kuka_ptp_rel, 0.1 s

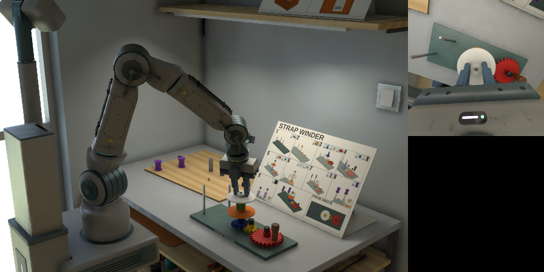R joints 70 14 38 121 5 41 -63, 426 -211 139, 22 10 -97, 44 -90 0, 25. Torso joints 486. Base. Camera -577 -1307 793, 59 75 -30, 79 -62 -1

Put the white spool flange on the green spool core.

PTP_REL {A1 -0.11, A2 0.24, A3 -0.11, A4 0.29, A5 -0.15, A6 -0.53, A7 0.03}
GRIP(20.2)
